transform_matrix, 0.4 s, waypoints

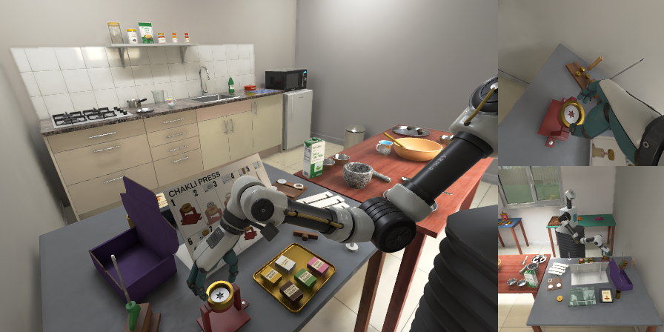R 621 -200 125, 0 0 -100, 93 37 0, 54, tips 15 13 124, 23 81 125, 6 81 125, -10 40 63, -21 39 58. Base. Camera 597 200 594, -14 -90 -41, -98 17 -5
matrix: -0.368 0.930 -0.001 0.621 0.930 0.368 0.000 -0.200 0.000 -0.001 -1.000 0.125; gripper: 0.054; thumb: 0.015 0.013 0.124; index: 0.023 0.081 0.125; middle: 0.006 0.081 0.125; ring: -0.010 0.040 0.063; little: -0.021 0.039 0.058
base: 0.000 0.000 0.000

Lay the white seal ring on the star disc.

matrix: -0.368 0.930 0.000 0.621 0.930 0.368 0.000 -0.200 0.000 0.000 -1.000 0.157; ring: -0.010 0.040 0.066; little: -0.022 0.039 0.059
